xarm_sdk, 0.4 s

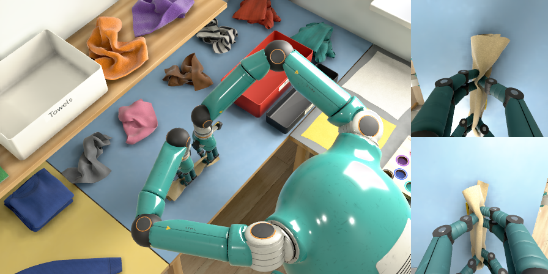R 501 7 55, 0 0 -100, -100 1 0, 0, tips 0 -8 143, 12 7 145, -12 6 145. L 506 116 52, 1 0 -100, 100 0 1, 0, tips 0 5 144, 12 -8 146, -12 -7 145. Base. Camera -194 726 1614, 39 -41 -82, -76 -65 -4
right.set_servo_cartesian([501.0, 6.9, 55.1, 180.0, 0.2, -90.5])
right.set_gripper_position(0)
right.move_thumb(0.0, -8.3, 143.5)
right.move_index(11.5, 6.5, 145.0)
right.move_middle(-11.5, 5.7, 144.8)
left.set_servo_cartesian([506.3, 116.5, 52.4, 179.2, 0.0, 89.9])
left.set_gripper_position(0)
left.move_thumb(0.0, 5.4, 143.5)
left.move_index(11.5, -8.1, 145.8)
left.move_middle(-11.5, -7.4, 145.1)
base.move(0.0, 0.0, 0.0)

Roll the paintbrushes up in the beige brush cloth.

right.set_servo_cartesian([487.0, 6.4, 50.4, 179.9, 0.2, -90.5])
right.move_thumb(0.0, 0.2, 139.5)
right.move_index(11.5, 0.1, 142.2)
right.move_middle(-11.5, -0.3, 142.1)
left.set_servo_cartesian([492.6, 116.8, 47.5, 179.3, 0.0, 89.9])
left.move_thumb(0.0, -3.1, 139.5)
left.move_index(11.5, -0.2, 142.6)
left.move_middle(-11.5, -0.7, 142.2)
